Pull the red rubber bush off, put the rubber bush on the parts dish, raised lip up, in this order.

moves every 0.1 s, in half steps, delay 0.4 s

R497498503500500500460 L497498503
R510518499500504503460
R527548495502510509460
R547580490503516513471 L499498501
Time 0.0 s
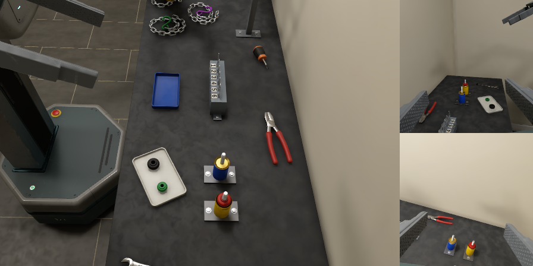C554 R467578349588546509513494401128e357593293 L490609468521513403404486478128e435657581

R559598488505520517500
R563608487506522519500
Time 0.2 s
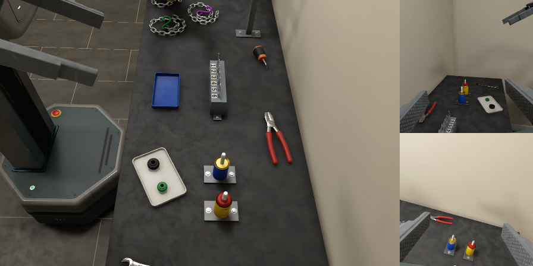C554 R467578349588546509513494401104e357593293 L490609468521513403404486478128e435657581

R563610487504524520500
R563612487504524520500
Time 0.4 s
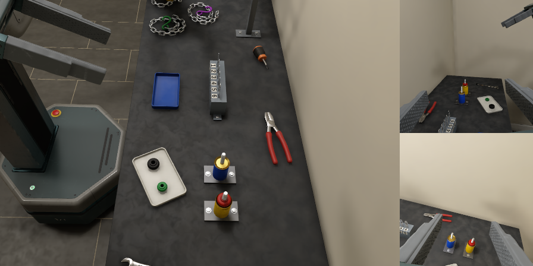C554 R470583348587549506510495401065e358592293 L490609468521513403404486478128e435657581

R563610487503524519500
R563612487503524519500
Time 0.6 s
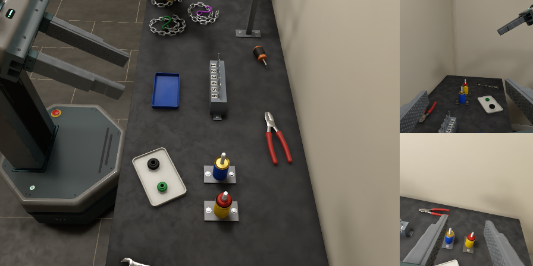C554 R476592347585553502504497400060e362592293 L490609468521513403404486478128e435657581

R563610487506524519500
R563610487506524519500
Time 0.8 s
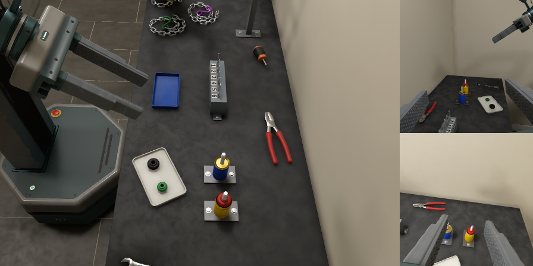C554 R482602346581559497497499400060e368592292 L490609468521513403404486478128e435657581

R562610485504524520500
R562610485503524519500e595538520
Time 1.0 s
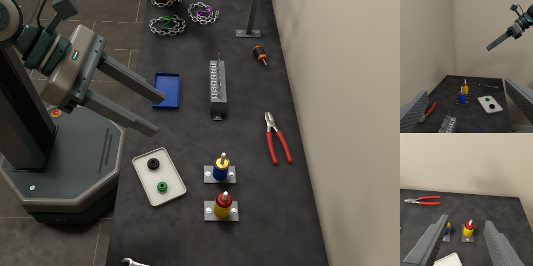C554 R489615344576565491488500401060e380594292 L490609468521513403404486478128e435657581

R562610485503524519500e589538522
R559604485505524517500e584536525
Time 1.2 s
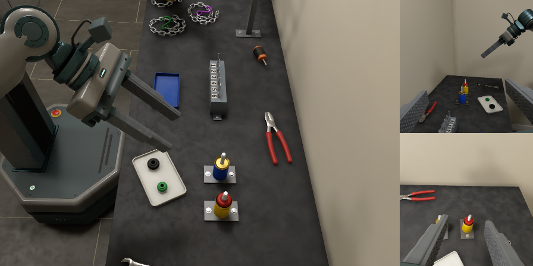C554 R494623343572568488483501402060e384595293 L490609468521513403404486478128e435657581

R553596485505522517500
R540570488503516513500
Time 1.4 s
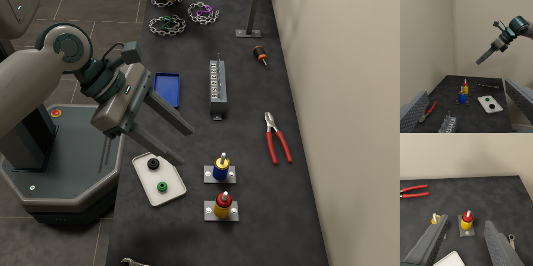C554 R499633342567573484475501403060e393598294 L490609468521513403404486478128e435657581

R520536493
R504510499
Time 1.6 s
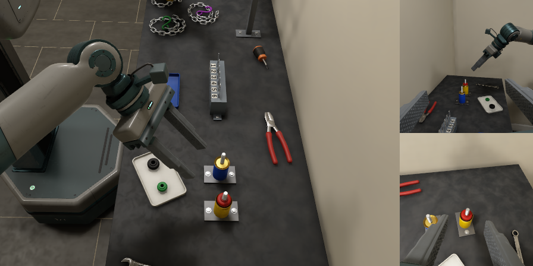C554 R505643340561577480468501405060e401602296 L490609468521513403404486478128e435657581

hold
hold
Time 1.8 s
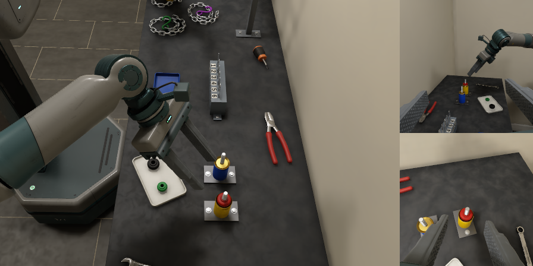C554 R511653339554581477461500408060e410606299 L490609468521513403404486478128e435657581

hold
hold
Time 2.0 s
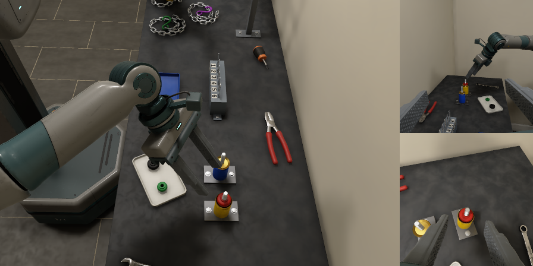C554 R512655338553581477460500408060e411607299 L490609468521513403404486478128e435657581

R499496501
R497494503
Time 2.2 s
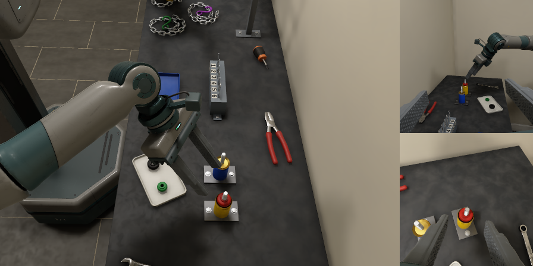C554 R512655338553581477460500408060e411607299 L490609468521513403403486478128e435657581

hold
hold
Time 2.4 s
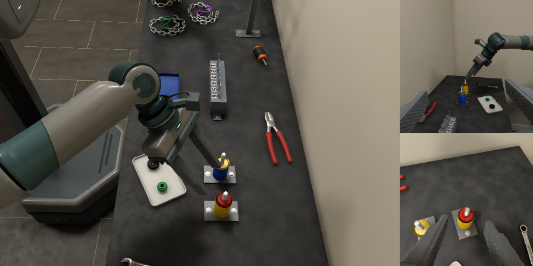C554 R512655338553581477460500408060e411607299 L490609468521513403404486478128e435657581

R499496501
hold
hold
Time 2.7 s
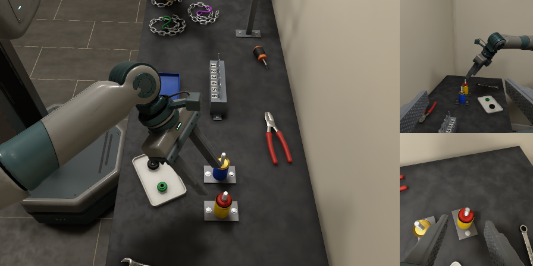C554 R512655338553581477460500408060e411607299 L490609468521513403404486478128e435657581

R517524493
R534550484
R545568479
R544564480499502499500
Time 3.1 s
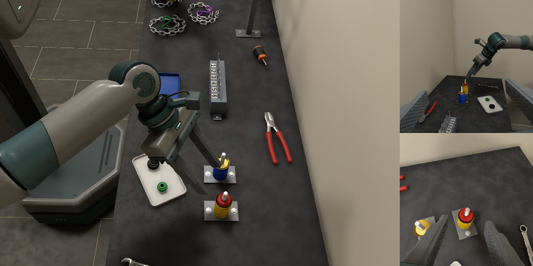C554 R512654338553581477460500408060e411607299 L490609468521513403404486478128e435657581

R534550484
R523536490499500499500
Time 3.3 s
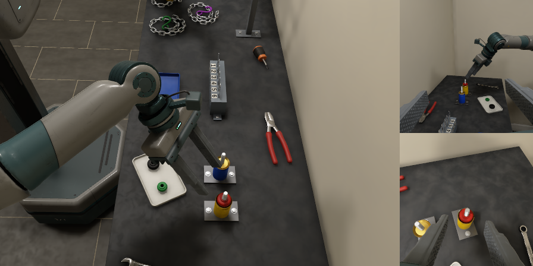C554 R514657338553581477460500408060e412608300 L490609468521513403403486478128e435657581

R513518494
hold
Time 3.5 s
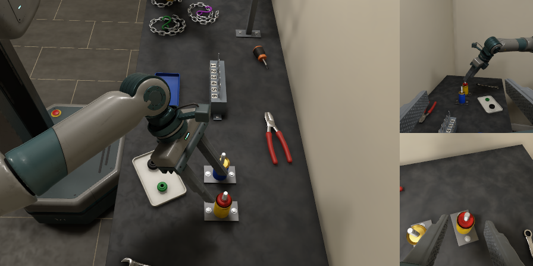C554 R518663335553582477460500408060e414611301 L490609468521513403404486478128e435657581

hold
R497498503
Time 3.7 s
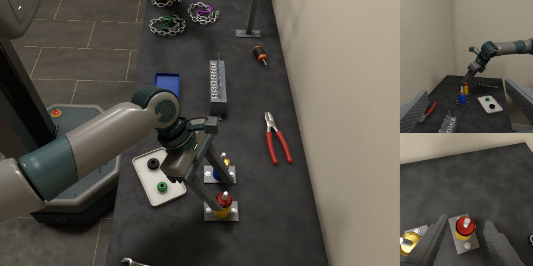C554 R521668334553581476459500409060e415613302 L490609468521513403404486478128e435657581

hold
hold
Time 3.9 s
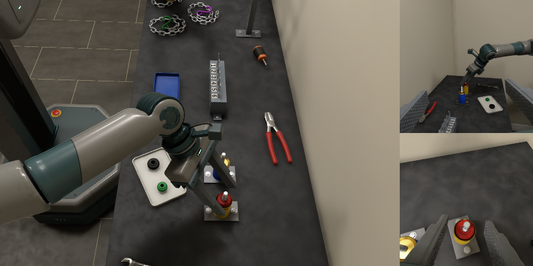C554 R523670333553581476460500409060e416613302 L490609468521513403404486478128e435657581

hold
R499498501500500500460
R499498501500500500460
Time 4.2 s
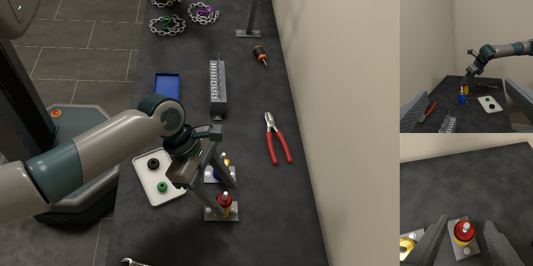C554 R522670333553581476460500409060e416613302 L490609468521513403404486478128e435657581

R499496501500500500460
R499496501500500500490
R499494501500500500490
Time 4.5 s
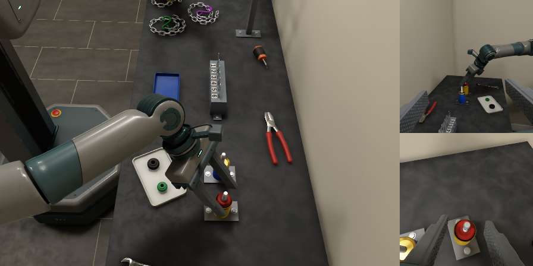C554 R522670333553581476460500409049e416613302 L490609468521513403404486478128e435657581

R499486501500500500490
R499472501
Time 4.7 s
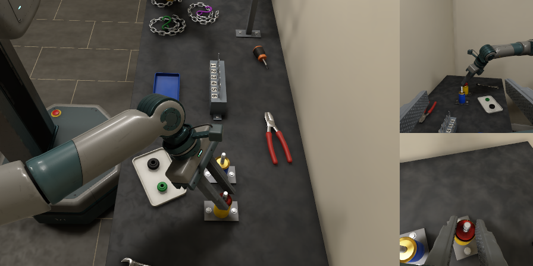C554 R523670334553581476460500408030e416613302 L490609468521513403404486478128e435657581

R499454501
R499434501
R499424501
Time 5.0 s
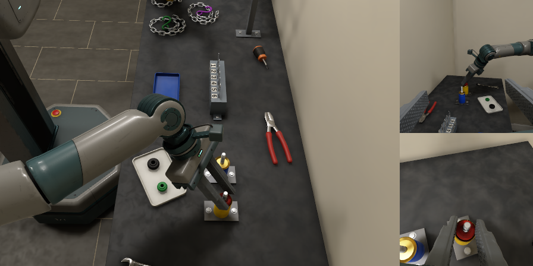C554 R523670334553581477460500408030e416613302 L490609468521513403404486478128e435657581

R499440501
R499462501
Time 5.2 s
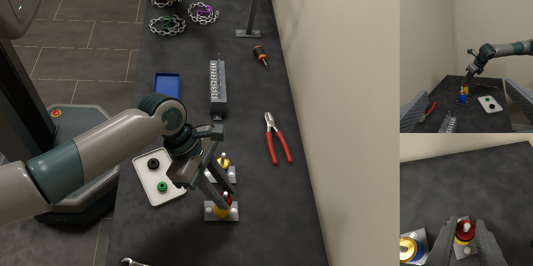C554 R523669334553582477460500408030e416613302 L490609468521513403404486478128e435657581

hold
hold
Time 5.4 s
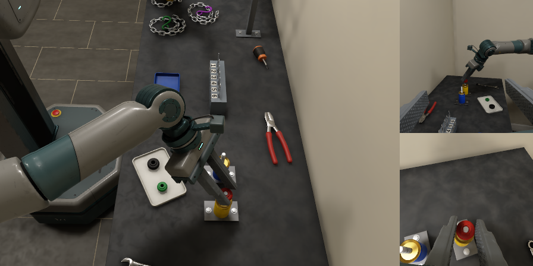C554 R523661334553581476460500408030e416611302 L490609468521513403403486478128e435657581

hold
R469492517
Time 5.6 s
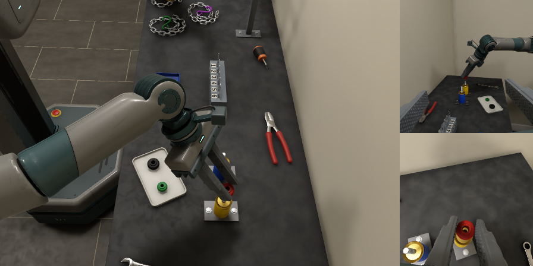C554 R523657333553581477460500408030e416609302 L490609468521513403404486478128e435657581

R440488535500502500500e481490490
R412486549e474488489
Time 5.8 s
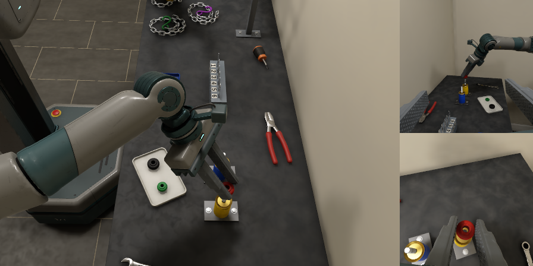C554 R523656333553581476460500408030e416609302 L490609468521513403404486478128e435657581

R399490555500504500500e474486489
R392496559
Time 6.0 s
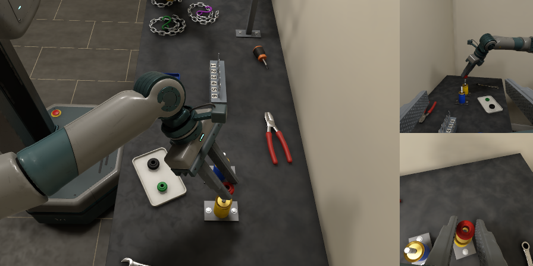C554 R522656334553581477460500408030e416609301 L490609468521513403404486478128e435657581

R392504559500504500500
R393516558500504503500
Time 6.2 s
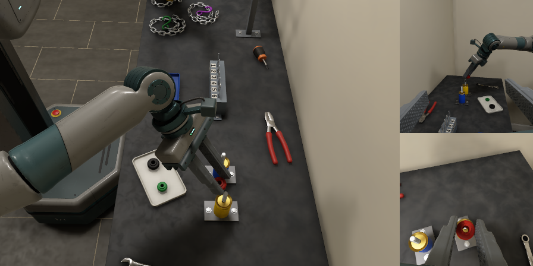C554 R514655338554581476459500409030e413608300 L490609468521513403403486478128e435657581

R399532555
R417558545500504503500
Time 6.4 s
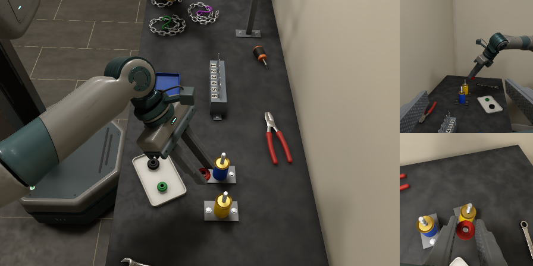C554 R507654342554581475458500409030e411607299 L490609468521513403403486478128e435657581

R437584535
R462594520
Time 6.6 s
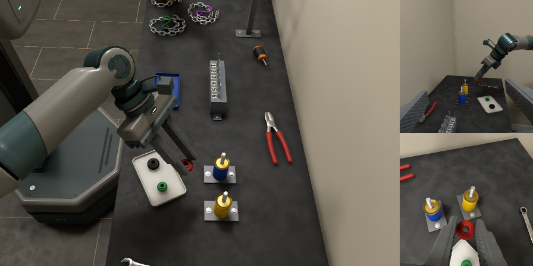C554 R496655348554580475457500410030e408607298 L490609468521513403404486478128e435657581

R480588510501502501500
R490556504
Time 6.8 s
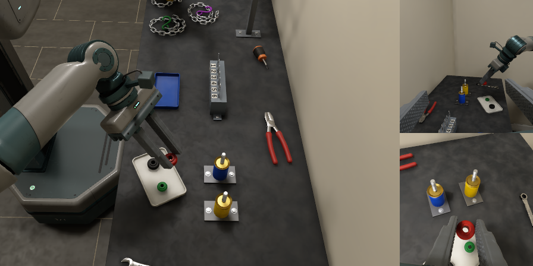C554 R489658352553581474457500410030e407607298 L490609468521513403403486478128e435657581

R494524502
hold
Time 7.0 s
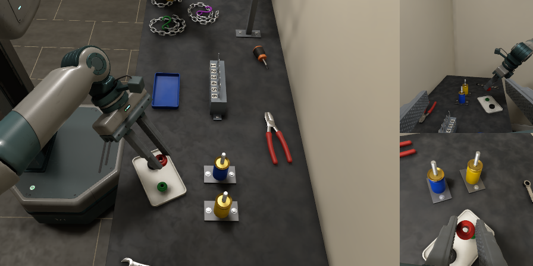C554 R484666354552581473456499410030e407610298 L490609468521513403403486478128e435657581

hold
R499498501
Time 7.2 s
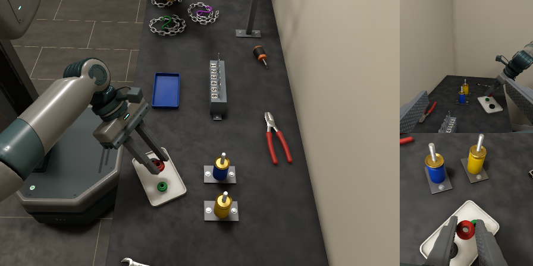C554 R483675355552581473455500411030e407614299 L490609468521513403404486478128e436657581

R499502501
R499516501
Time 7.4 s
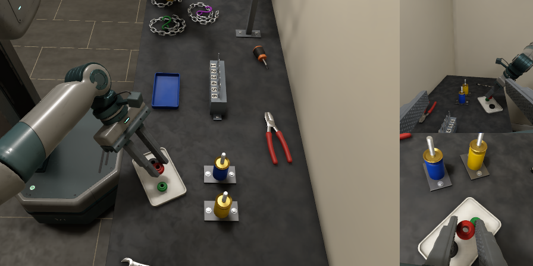C554 R483676355552581474455500411030e407615299 L490609468521513403404486478128e436657581

R497530503
R497538503
R497536503
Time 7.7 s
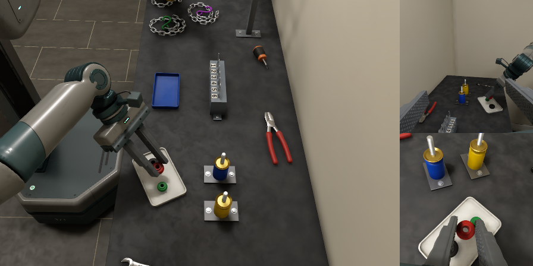C554 R483676355552581474455500411030e407615299 L490609468521513403404486478128e435657581

R499528501
R499520501
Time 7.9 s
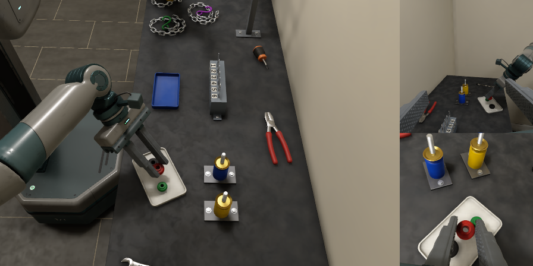C554 R483679355552581474455500411030e407616299 L490609468521513403404486478128e435657581

R499510501e503500500
Re503498500
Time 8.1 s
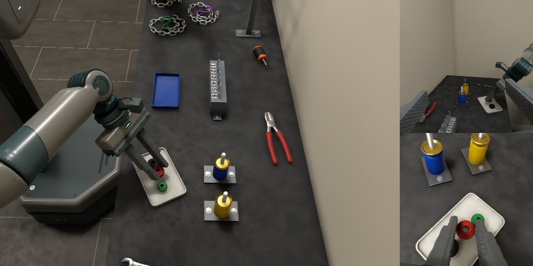C554 R483682355552581473455500411030e407617299 L490609468521513403404486478128e435657581

hold
hold
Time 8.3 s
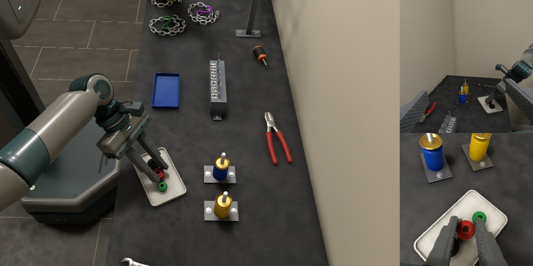C554 R483684355552581474455500411030e407618300 L490609468521513403404486478128e435657581

R499500501
R499500501500500500511
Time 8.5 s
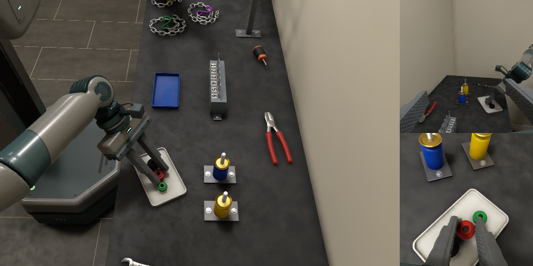C554 R483685355552581473455500411030e407618300 L490609468521513403404486478128e435657581

hold
hold
hold
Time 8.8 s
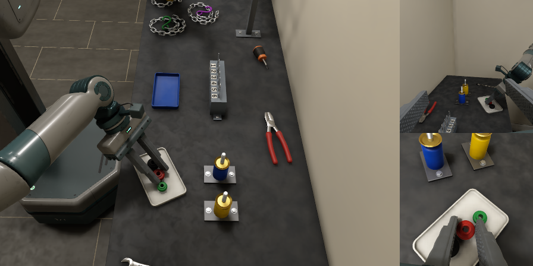C554 R483685355552581473455500411030e407618300 L490609468521513403404486478128e435657581

R499492501
R499468501
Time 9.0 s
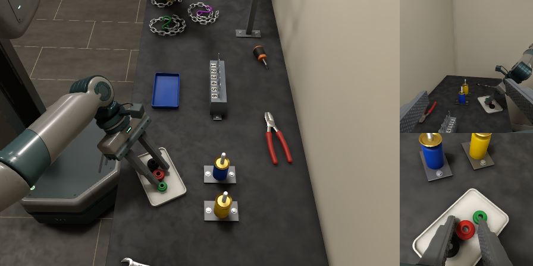C554 R483685355552581473455500411041e407618300 L490609468521513403404486478128e435657581

R499440501
R503408500
R504390502
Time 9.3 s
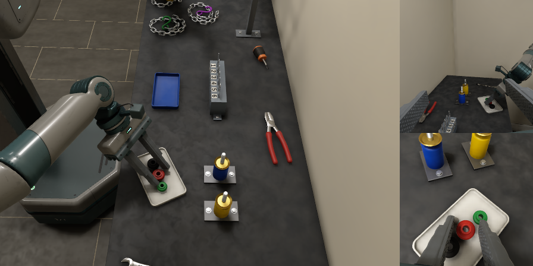C554 R483685355552581474455500411041e407618300 L490609468521513403404486478128e435657581

R513384502
R515396502e521466503
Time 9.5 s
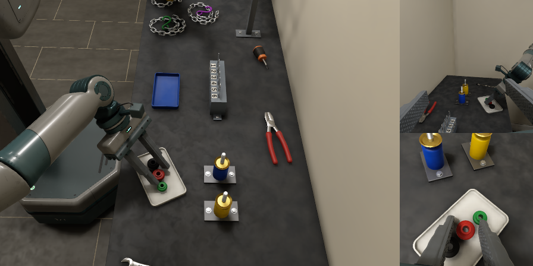C554 R483683355552581474455500411041e407616299 L490609468521513403404486478128e435657581

R513432502e518476502
hold
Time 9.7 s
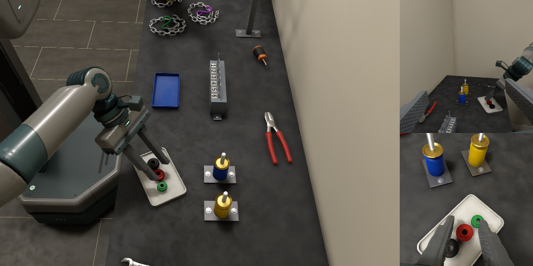C554 R483677355552581474455500411041e407615299 L490609468521513403404486478128e435657581

R501492501
hold
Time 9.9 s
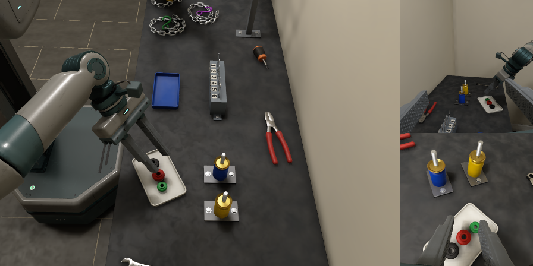C554 R484666355552581474455500411041e408612299 L490609468521513403404486478128e435657581

hold
hold
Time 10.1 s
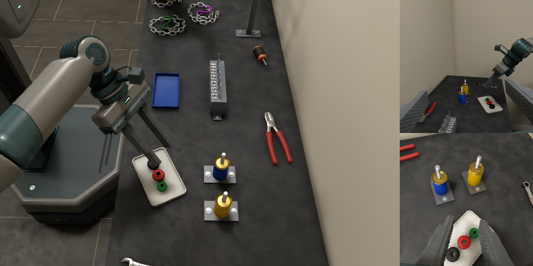C554 R485658356552581474455500411041e410608299 L490609468521513403404486478128e435657581

hold
hold
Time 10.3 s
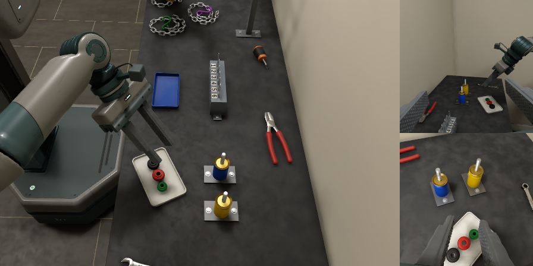C554 R486658356552581474455500411041e410608299 L490609468521513403404486478128e435657581

hold
hold
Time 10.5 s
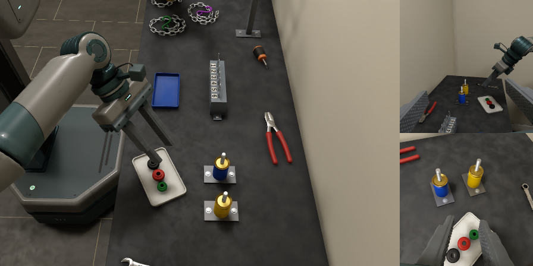C554 R486658356552581474455500411041e410608299 L490609468521513403404486478128e435657581

hold
hold
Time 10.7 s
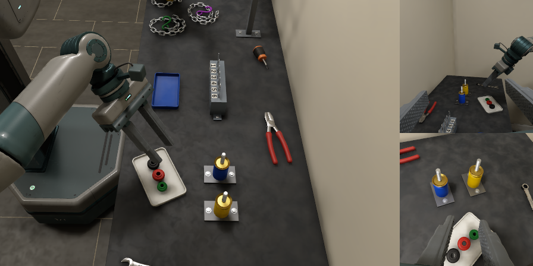C554 R486658356552581474455500411041e410608299 L490609468521513403404486478128e435657581

hold
hold
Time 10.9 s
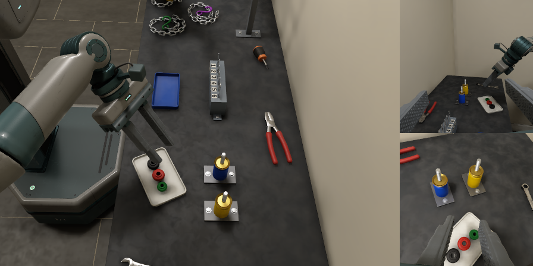C554 R486658356552581474455500411041e410608299 L490609468521513403404486478128e435657581

hold
hold
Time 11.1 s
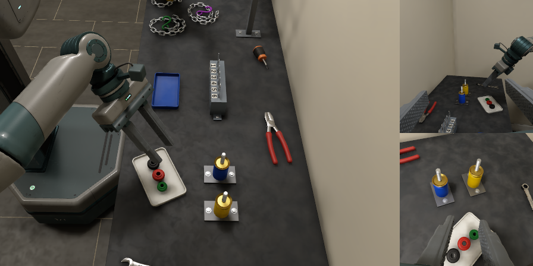C554 R486658356552581474455500411041e410608299 L490609468521513403404486478128e435657581

done
